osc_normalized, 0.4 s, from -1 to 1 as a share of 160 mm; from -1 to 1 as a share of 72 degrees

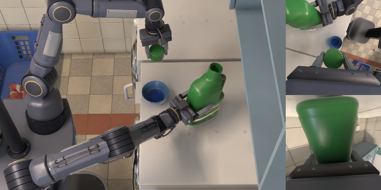R 680 204 146, 83 56 2, -56 83 -1, 90. L 504 309 301, 3 -7 -100, -97 -22 -2, 57. Camera 519 -836 1719, -4 56 -83, 100 1 -4

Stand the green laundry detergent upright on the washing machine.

[-0.079, -0.054, -0.112, 0.003, 0.005, 0.000, -0.48, 0.408, -0.285, 0.114, -0.046, -0.006, 0.205, 0.14]
